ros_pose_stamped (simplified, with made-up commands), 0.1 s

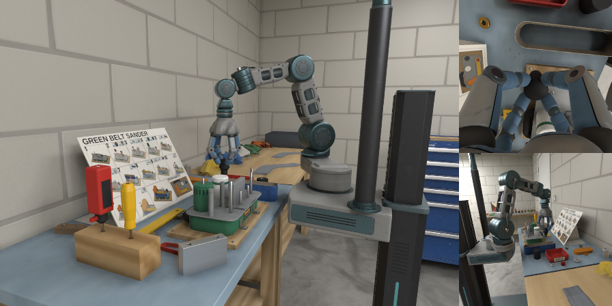R 432 84 158, 0 -1 -100, -84 54 0, 31, tips 0 -24 156, 25 0 157, 0 26 157, -25 0 157. Base. Camera -93 1059 370, 45 -88 -17, -89 -46 1
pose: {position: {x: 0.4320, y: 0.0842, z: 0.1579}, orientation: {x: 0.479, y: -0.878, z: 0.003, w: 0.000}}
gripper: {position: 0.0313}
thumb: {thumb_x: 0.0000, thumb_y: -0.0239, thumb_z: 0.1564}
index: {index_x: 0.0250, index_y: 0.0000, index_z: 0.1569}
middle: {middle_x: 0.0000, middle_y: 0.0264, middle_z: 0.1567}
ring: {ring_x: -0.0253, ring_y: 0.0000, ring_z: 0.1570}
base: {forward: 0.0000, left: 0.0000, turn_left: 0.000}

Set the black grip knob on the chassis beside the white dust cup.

pose: {position: {x: 0.4034, y: 0.1124, z: 0.1608}, orientation: {x: 0.579, y: -0.815, z: -0.001, w: 0.001}}
gripper: {position: 0.0164}
thumb: {thumb_x: 0.0000, thumb_y: -0.0028, thumb_z: 0.1453}
index: {index_x: -0.0100, index_y: 0.0010, index_z: 0.1350}
middle: {middle_x: 0.0000, middle_y: -0.0084, middle_z: 0.1349}
ring: {ring_x: 0.0097, ring_y: 0.0010, ring_z: 0.1351}
